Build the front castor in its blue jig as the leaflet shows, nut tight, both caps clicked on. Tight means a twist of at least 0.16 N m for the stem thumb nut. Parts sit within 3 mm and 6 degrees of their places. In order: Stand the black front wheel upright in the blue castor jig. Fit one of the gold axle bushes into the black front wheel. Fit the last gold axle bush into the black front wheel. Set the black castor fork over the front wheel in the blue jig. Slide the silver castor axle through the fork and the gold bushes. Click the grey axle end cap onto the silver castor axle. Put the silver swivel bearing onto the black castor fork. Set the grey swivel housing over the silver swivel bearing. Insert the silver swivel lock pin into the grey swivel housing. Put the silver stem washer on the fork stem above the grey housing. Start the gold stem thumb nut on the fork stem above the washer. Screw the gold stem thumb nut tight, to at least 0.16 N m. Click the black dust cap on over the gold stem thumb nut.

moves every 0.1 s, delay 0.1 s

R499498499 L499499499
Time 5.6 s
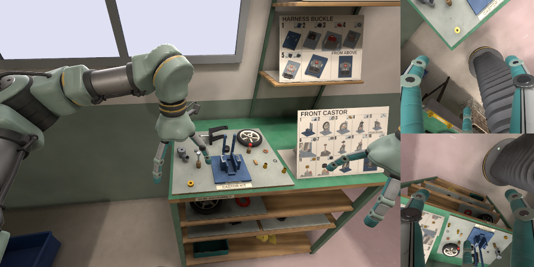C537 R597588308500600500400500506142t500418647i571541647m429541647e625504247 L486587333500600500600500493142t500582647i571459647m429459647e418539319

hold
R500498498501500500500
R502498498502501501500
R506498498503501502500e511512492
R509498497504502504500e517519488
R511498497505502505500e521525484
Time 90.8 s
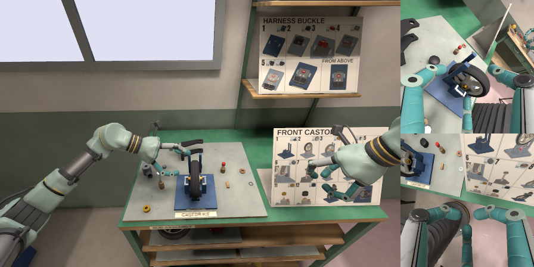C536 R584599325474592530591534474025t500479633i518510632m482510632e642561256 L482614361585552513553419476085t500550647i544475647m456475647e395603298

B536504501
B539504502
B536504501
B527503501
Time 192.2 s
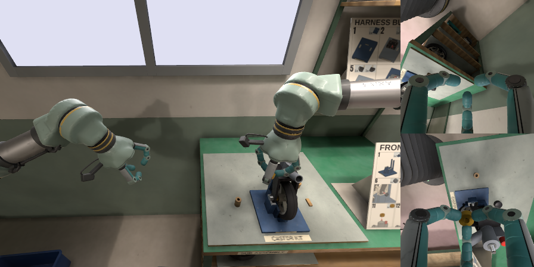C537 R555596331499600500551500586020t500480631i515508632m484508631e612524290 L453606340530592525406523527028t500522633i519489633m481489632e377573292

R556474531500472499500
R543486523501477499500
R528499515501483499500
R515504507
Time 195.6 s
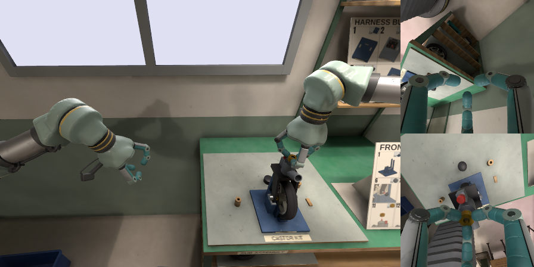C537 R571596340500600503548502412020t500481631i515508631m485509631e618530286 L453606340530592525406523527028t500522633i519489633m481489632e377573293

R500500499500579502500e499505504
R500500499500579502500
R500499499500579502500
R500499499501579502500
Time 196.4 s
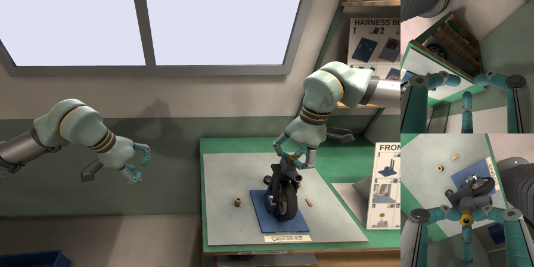C537 R571596340501600503408502460020t500481631i515508631m485508631e619534287 L453606340530592525406523527028t500522633i519489633m481489632e377573292

R500499499500579502500
R501499499501579502500e500508503
R501499499501579502500
R501499499501576502500
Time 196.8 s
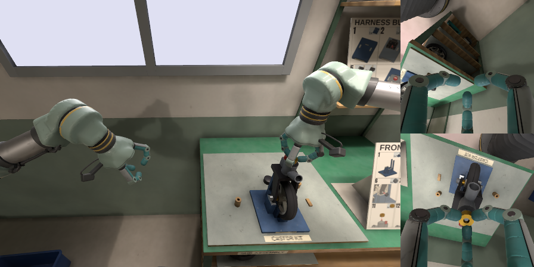C537 R571596340501600502409500541020t500481631i515508631m485508631e620537288 L453606340530592525406523527028t500522633i519489633m481489632e377573292

R500499499501559502500
R500499499500538501500
R500499499500519501500
hold
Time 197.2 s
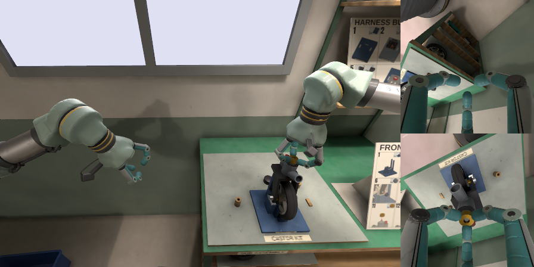C537 R571596340500600502441498581020t500481631i515508631m485508631e620539288 L453606340530592525406523527028t500522633i519489633m481489632e377573292

hold
hold
hold
Rt500505497i491497494m508494494
Rt500502499i497499498m503498498
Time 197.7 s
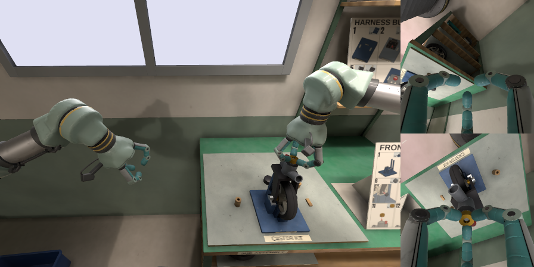C537 R571596340500600502443498582020t500481631i515508631m485508631e620539288 L453606340530592525406523527028t500522633i519489633m481489632e377573292

Rt500499500i501500500m499500500
Rt500498500i502501500m498501500
Rt500497500i502501500m498501500
Rt500498500
R500499498500497500500
R500499498500478499500t500501500i502502500m499501500
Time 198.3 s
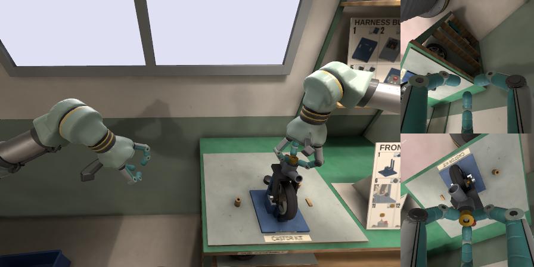C537 R571596340500600502443498582026t500477631i518509632m482510632e620539288 L453606340530592525406523527028t500522633i519489633m481489632e377573292

R500499498500456499500t500500501i502502501m498501501
R500499499500438498500
R500499499500429498500m499501501
R500499499500426498500
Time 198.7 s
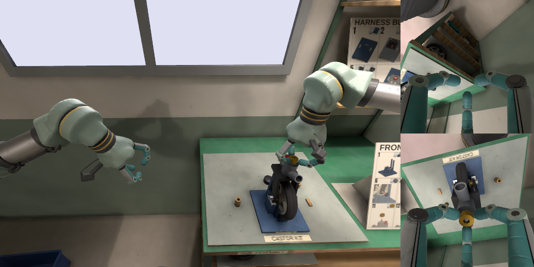C537 R571596340500600502414499550028t500477632i520511632m481511632e620537288 L453606340530592525406523527028t500522633i519489633m481489632e377573292

R500499499500424498500
R500498499500424498500e496490500
R500498498500423498500
R500498498500424498500
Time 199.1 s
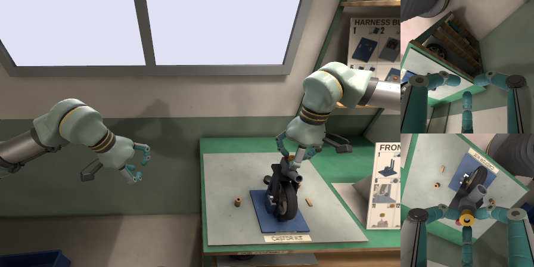C537 R571596340500600503404501474029t500477632i520511632m481511633e619534287 L453606340530592525406523527028t500522633i519489633m481489632e377573292

R500499498500423498500
R501499499500424498500
R500499499500423498500
R500499499500424498500
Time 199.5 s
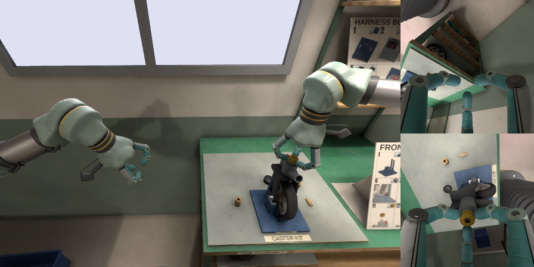C537 R571596340500600503452503412029t500477632i520511632m481511633e619532287 L453606340530592525406523527028t500522633i519489633m481489632e377573292

R500499498500423498500
R500498499500423498500
R500498499500423498500e495491501
R500499499500424498500
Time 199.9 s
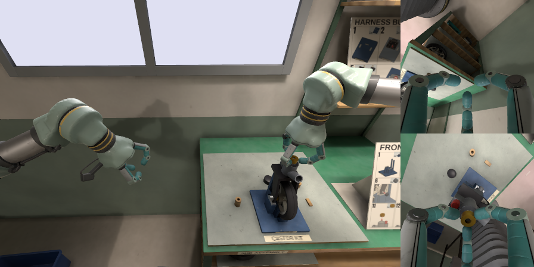C537 R571596340500600503531503405029t500477632i520511632m481511633e618530287 L453606340530592525406523527028t500522633i519489633m481489632e377573292

R500499499500424498500
R501499498500424498500
R501499498500423498500
R501499498500423498500
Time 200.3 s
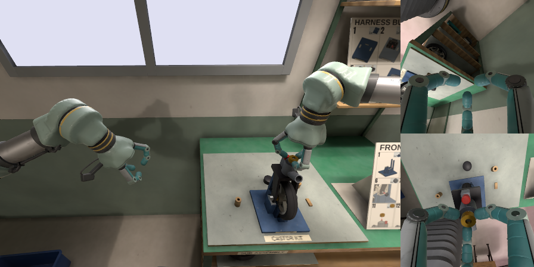C537 R571596340500600503590501456029t500477632i520511632m481511633e618528286 L453606340530592525406523527028t500522633i519489633m481489632e377573292

R500499499500423498500
R500498499500424498500
R500498499500424498500
R500498499500424498500
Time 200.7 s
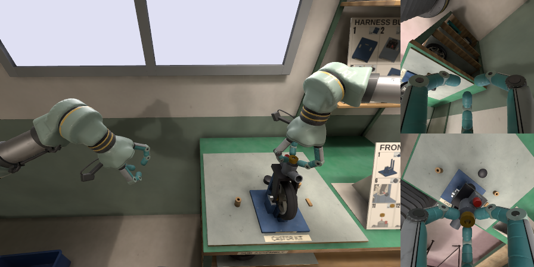C537 R571596340500600503594499534029t500477632i520511632m481511633e617527286 L453606340530592525406523527028t500522633i519489633m481489632e377573292

R500499499500423498500
R500499498499423498500
R500499498499427498500
R500499499500446498500
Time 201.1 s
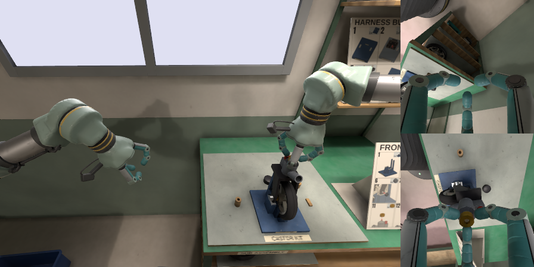C537 R571596340500600503540498592029t500477632i520511632m481511633e617526286 L453606340530592525406523527028t500522633i519489633m481489632e377573292

R500499499500468499500
hold
hold
hold
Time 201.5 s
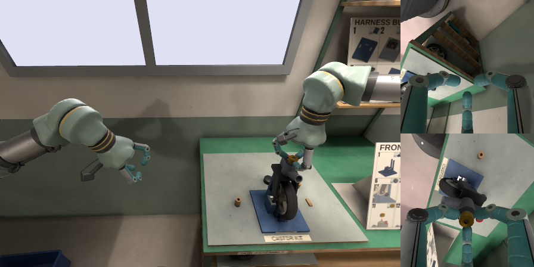C537 R571596340500600502504498600029t500477632i520511632m481511633e616525286 L453606340530592525406523527028t500522633i519489633m481489632e377573292

hold
Rt500504500i496498500m504498500
Rt500505500
Ri496498500m505498500
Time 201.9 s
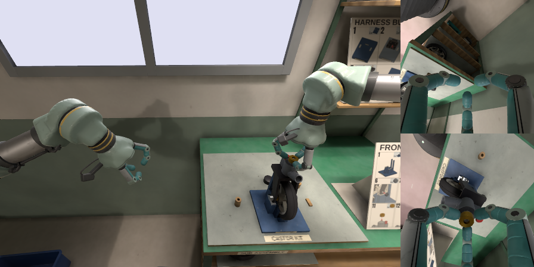C537 R571596340500600502504498600024t500480632i517510633m482510633e616525286 L453606340530592525406523527028t500522633i519489633m481489632e377573292

Rt500499500m501500499
Rt500502498i496498497m505497496
Rt500506496i491495494m510494493
R500499499500503500500e497497501
R500498499501523501500t500506497
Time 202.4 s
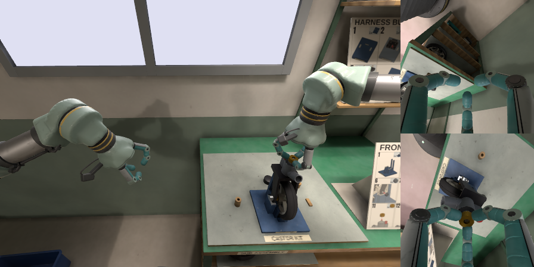C537 R571596340500600502504498600020t500481631i515508632m484509632e616525286 L453606340530592525406523527028t500522633i519489633m481489632e377573292

R500498498501545501500m509494495
R500498498500564502500
R500498498500573502500
R500499499500577502500t500507496i490496494m510493493
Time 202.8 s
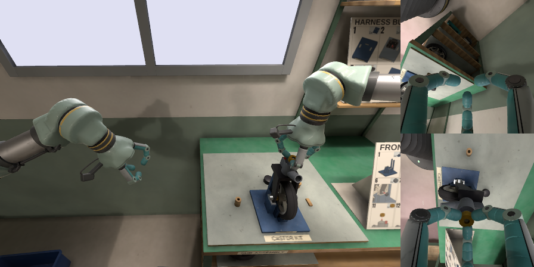C537 R571596340500600502555498583020t500481632i515508632m485509632e617525286 L453606340530592525406523527028t500522633i519489633m481489632e377573292

R500499499500578502500t500508495i489495493m511492492
R500499499501579502500t500509495i488494492m512492491
R500499498501579502500
R500498499501579502500
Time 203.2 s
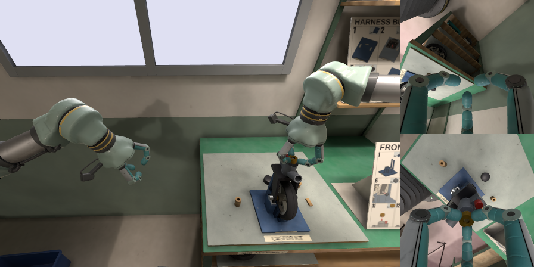C537 R571596340500600503599499516020t500481632i515508632m484509632e617527286 L453606340530592525406523527028t500522633i519489633m481489632e377573292

R500498499500579502500m512492492e499504503
R500499499500579502500
R500499499500579502500
R499499499501579502500
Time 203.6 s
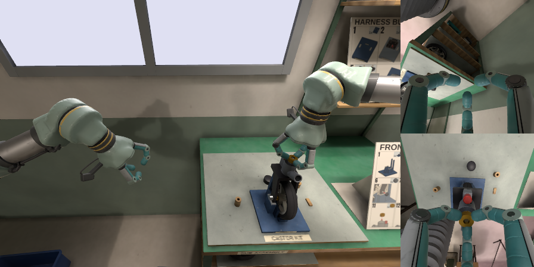C537 R571596340500600502579501438020t500481632i515508631m484509632e617528286 L453606340530592525406523527028t500522633i519489633m481489632e377573292

R500499499501579502500
R500499499501579502500
R500499499500579502500
R499499499500579502500
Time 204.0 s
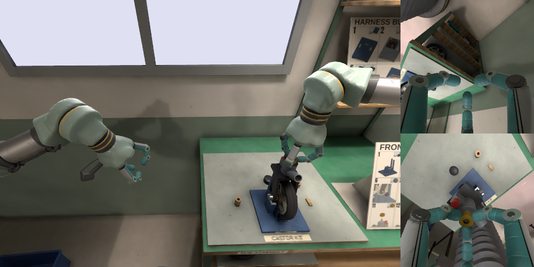C537 R571596340500600503507503400020t500481632i515508631m484509632e618531287 L453606340530592525406523527028t500522633i519489633m481489632e377573293

R499499499500579502500e500506503
R500499499501579502500
R500499499501579502500
R500499499501579502500
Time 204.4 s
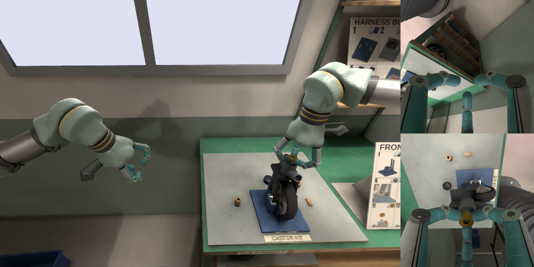C537 R571596340500600503431502427020t500481632i515508631m484509632e619533287 L453606340530592525406523527028t500522633i519489633m481489632e377573293

R500499499500579502500
R500499499500579502500
R500499499500579502500
R500499499500579502500
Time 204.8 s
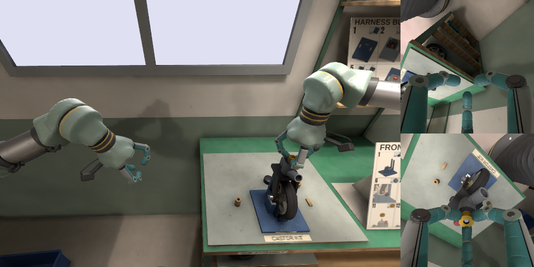C537 R571596340500600502400500501020t500481632i515508631m484509632e620536288 L453606340530592525406523527028t500522633i519489633m481489632e377573292

R500498499500577502500t500509494i490493493e500507503
R500498499500569502500
R500498499501557501500
R500498499501539501500
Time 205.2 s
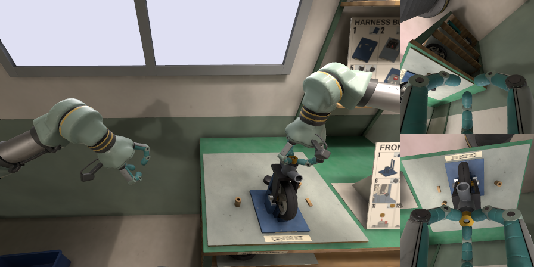C537 R571597340500600502428499569020t500481632i515508632m484509632e620538288 L453606340530592525406523527028t500522633i519489633m481489632e377573292

Rt500508495i491495494m510493493
Rt500506496i493496496m508494494
R500498498500503500500
hold
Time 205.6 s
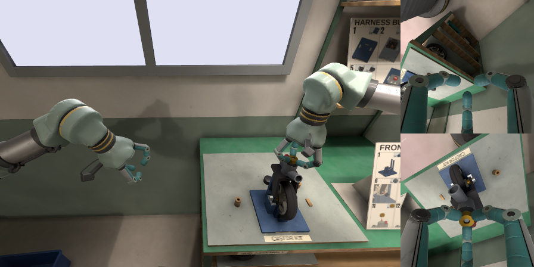C537 R571597340500600503442498581020t500481632i515508632m484509632e620539288 L453606340530592525406523527028t500522633i519489633m481489632e377573292

Rt500507496
hold
R500498499
Rt500503498i496498498m504497497
Rt500499500i499500500m501500500
Rt500498500i501501500m499501500
Rt500497500i502501500m498501500
Ri503501500m498501500
hold
Ri502502500m498501500
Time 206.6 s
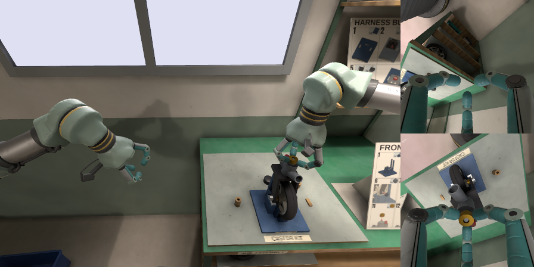C537 R571596340500600503442498582027t500477632i519510632m481511633e620538288 L453606340530592525406523527028t500522633i519489633m481489632e377573292

hold
R500499498500488500500i501502500
R500499498500467499500t500500501
R500499499500446499500
R500499499500433498500
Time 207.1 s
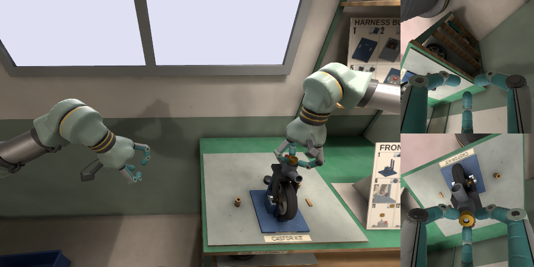C537 R571597340500600503424499565029t500477633i519511632m480511633e620538288 L453606340530592525406523527028t500522633i519489633m481489632e377573292

R500499499500427498500
R500499498500425498500
R501498498500424498500
R500499498500423498500
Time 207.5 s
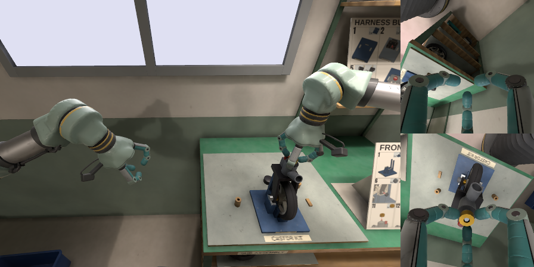C537 R571597340500600503400501493029t500477633i520511632m480511633e620535287 L453606340530592525406523527028t500522633i519489633m481489632e377573292

R500499499500423498500
R500499499500423498500e495490501
R500498499500423498500
R501499499500424498500
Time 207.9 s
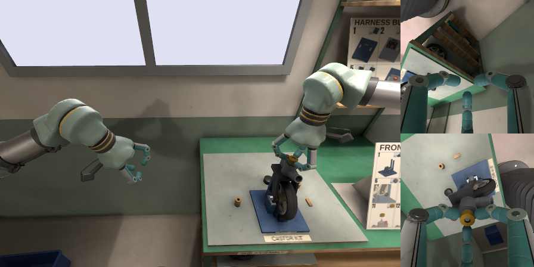C537 R571597340500600503437502423029t500477633i520511632m480511633e619533287 L453606340530592525406523527028t500522633i519489633m481489632e377573292

R500498499500424498500
R500499499500424498500
R500499499500423498500
R500499498500423498500
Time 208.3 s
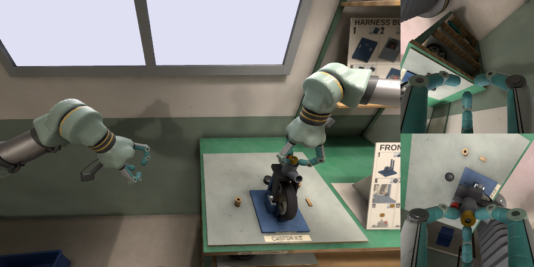C537 R571597340500600503511503401029t500477633i520511632m480511633e618531287 L453606340530592525406523527028t500522633i519489633m481489632e377573292

R500499498500423498500
R500499498500424498500
R500499499500424498500
R500498499500424498500
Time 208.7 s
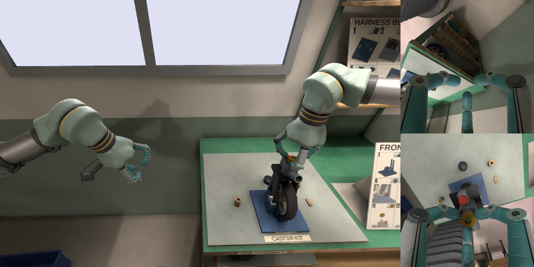C537 R571597340500600503580501440029t500477633i520511632m480511633e618529286 L453606340530592525406523527028t500522633i519489633m481489632e377573292

R501498499500423498500
R501498499500423498500e495493501
R501499499500423498500
R500499498500424498500
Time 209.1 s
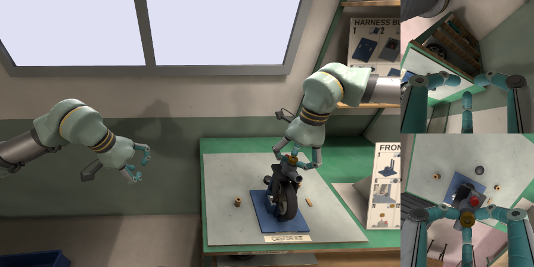C537 R571596340500600503599499516029t500477633i520511632m480511633e617527286 L453606340530592525406523527028t500522633i519489633m481489632e377573292

R500499499500424498500
R500499498500424498500
R500499498499423498500
R500499499500423498500
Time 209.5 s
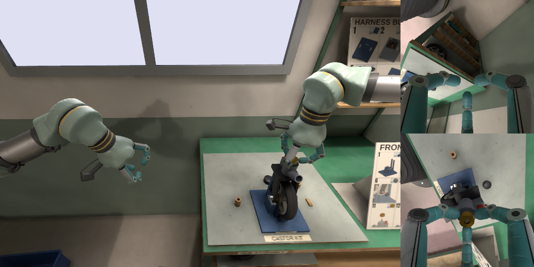C537 R571596340500600503557498582029t500477633i520511632m480511633e617526286 L453606340530592525406523527028t500522633i519489633m481489632e377573292

R500498499500435498500
R500498499500457499500
hold
hold
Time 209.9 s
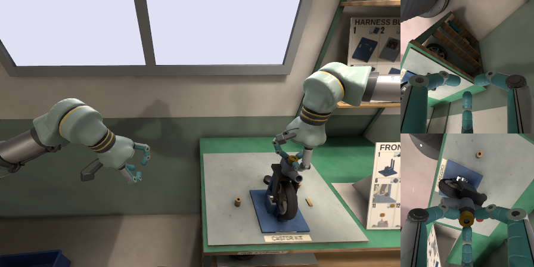C537 R571596340500600503505497600029t500477633i520511632m480511633e616525286 L453606340530592525406523527028t500522633i519489633m481489632e377573292

hold
hold
hold
Rt500505500i496497500m505498500
hold
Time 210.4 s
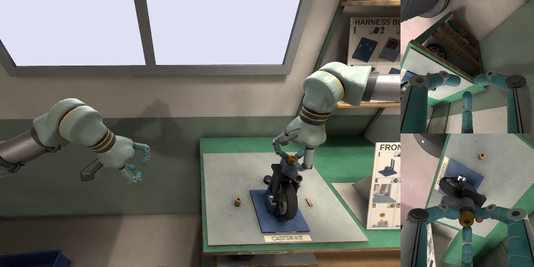C537 R571596340500600503503497600027t500478633i519511633m481511633e616525286 L453606340530592525406523527028t500522633i519489633m481489632e377573292

Rt500505500i496498500m505498500
Rt500500499m501499499
Rt500503497i495498497m506496496
Rt500507495i490494493m511493492
Ri491495494m510494493
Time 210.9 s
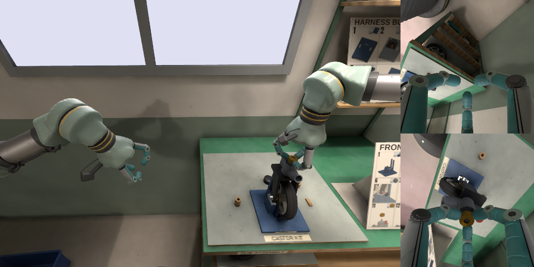C537 R571596340500600503503497600021t500480632i516509632m484510633e616525286 L453606340530592525406523527028t500522633i519489633m481489632e377573292

Ri492496495
R500498499500512500500
R500499499500534501500
R500499499500556501500e498500502
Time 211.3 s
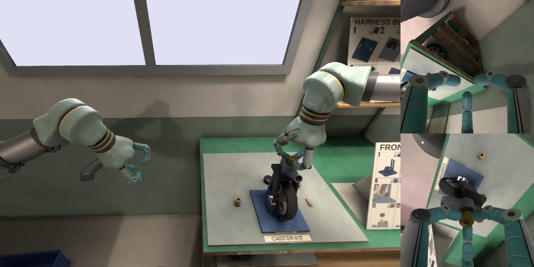C537 R571596340500600502513498599020t500481632i515508632m484510632e616525286 L453606340530592525406523527028t500522633i519489633m481489632e377573292

R500499499501569502500
R500499499501575502500
R500499499501578502500t500507496i491495494m510493493
R500499498500579502500t500508495i490495493m511492492
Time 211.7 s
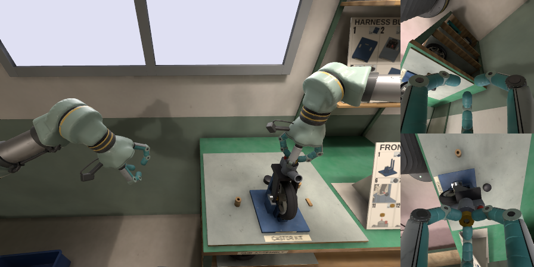C537 R571596340500600503577498564020t500481632i515508632m484510632e617526286 L453606340530592525406523527028t500522633i519489633m481489632e377573292

R500499499500579502500t500509495i488494492m512491491
R499499499500579502500
R500499499500579502500
R500499499501579502500i489494492
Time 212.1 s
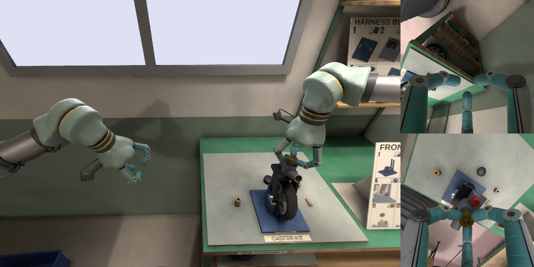C537 R571596340500600502599500486020t500481632i515508632m484509632e617527286 L453606340530592525406523527028t500522633i519489633m481489632e377573292

R500499499501579502500
R500499499501579502500
R499499499501579502500e500505503
R500499499500579502500
